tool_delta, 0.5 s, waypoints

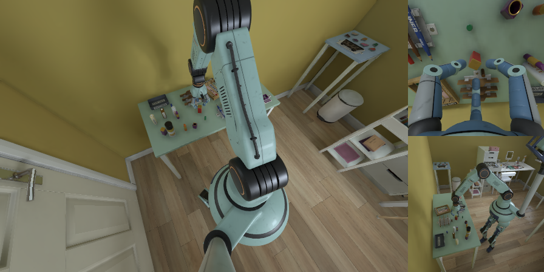R -29 655 579, 1 100 0, -99 1 16, 42, tips 0 -29 147, 25 15 147, -25 15 147. Base. Camera 744, 0 88 47, 100 0 0

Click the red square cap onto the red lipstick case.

R500500505499500500499t500500500i500500500m500500500
